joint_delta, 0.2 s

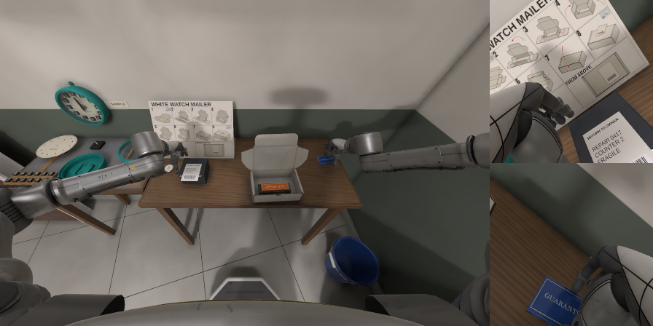R joints 74 73 -116 96 20 -20 96, 679 -410 888, 3 0 -100, 100 7 3, 30, tips 14 18 123, 17 80 124, 7 48 69, -11 46 62. L joints 37 63 -56 118 31 -65 68, 624 289 922, 0 -1 -100, -100 1 0, 88, tips 10 0 134, 25 -106 137, 6 -104 135, -11 -104 131. Torso joints 783. Base. Head 0 49. Camera 134 0 1478, 66 0 -75, 0 -100 0

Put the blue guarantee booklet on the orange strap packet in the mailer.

R487560514629459422517485t501511497i501489496m500500498r500500500 L501520514444530546463493t501497500i500506499m500505500r500505500 B500500500
